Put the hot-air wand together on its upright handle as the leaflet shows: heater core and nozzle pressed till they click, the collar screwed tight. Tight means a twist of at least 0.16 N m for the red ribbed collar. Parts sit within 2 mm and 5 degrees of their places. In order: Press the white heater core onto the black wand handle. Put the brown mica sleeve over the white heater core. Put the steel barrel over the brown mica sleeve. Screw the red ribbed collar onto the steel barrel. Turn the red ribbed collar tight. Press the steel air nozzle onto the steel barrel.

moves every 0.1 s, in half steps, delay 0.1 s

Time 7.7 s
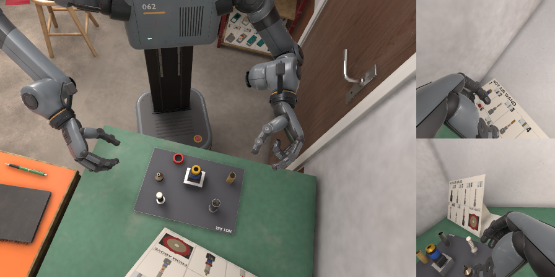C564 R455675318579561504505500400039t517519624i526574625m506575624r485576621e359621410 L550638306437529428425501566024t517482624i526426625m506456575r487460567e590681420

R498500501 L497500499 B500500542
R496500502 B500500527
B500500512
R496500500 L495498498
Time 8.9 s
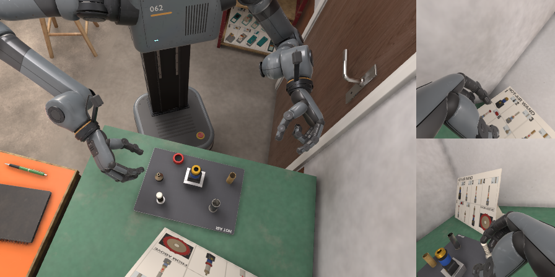C564 R469677313579561504505500400037t517520624i526573624m506574624r485574621e364631395 L562642316442532425422503562024t517482624i526426625m506456575r487460567e593680438

R511520474500534500500 L476556528512528487500
R511518474500532500500 L474558529511530486500
R511516477500532500500 L473558530511532486500
R511514478500534500500 L473556530511532486500e534446536
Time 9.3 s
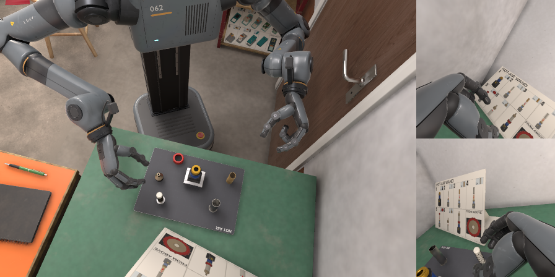C564 R471682306578561485480500402036t517520624i526573625m506573624r485574621e369657397 L557654323431544442437504578024t517482624i526426625m506456575r487460567e598675448

R513510482500534500500 L473556530511532486500e534442527
R514506484500534500500 L473558530511530486500e531442516
R513504486501534502500 L473556527511528486500e527450509
R515500490501534502500 L474550524510526488500
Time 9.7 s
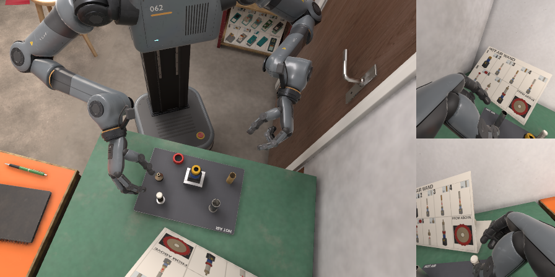C564 R474684302571561465456500410036t517520624i526573625m506573624r485574621e379674395 L550667330425555463457503590024t517482624i526426625m506456575r487460567e604664454

R517496494500532500500e552544469 L480538519509522491500
R518494495500532500500e553538468 L487526514505516493500
R516494496500534500500e560536465 L493514508503508496500
R518492495500534500500
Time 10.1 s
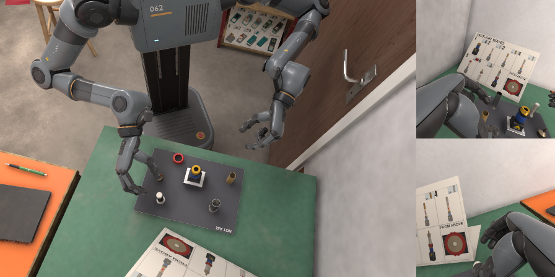C564 R477683300560561449435500424036t517520624i526573625m506573624r485574621e391684389 L546675334425561476471501596024t517482624i526426625m506456575r487460567e608656454

R516492496500530500500
R514492497500524500500
R508496498501514502500
hold
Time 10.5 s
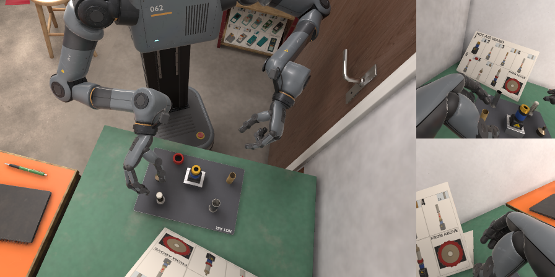C564 R480681299547561437420500440036t517520624i526573625m506573624r485574621e406691381 L546675335424561477471500596024t517482624i526426625m506456575r487460567e608656454

R500500500
hold
R502502499
R503514496
